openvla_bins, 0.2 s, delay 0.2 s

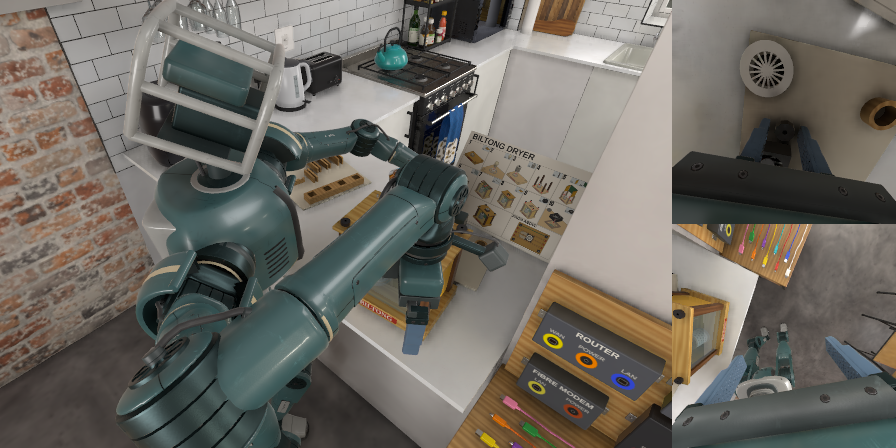R 104 120 569, 0 76 65, -10 65 -76, 110. L 340 51 1288, 0 76 65, 83 36 -43, 39. Base. Camera 899, 0 -76 -65

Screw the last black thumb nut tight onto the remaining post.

128 128 128 128 128 128 255 128 128 128 128 128 128 54 128 128 128
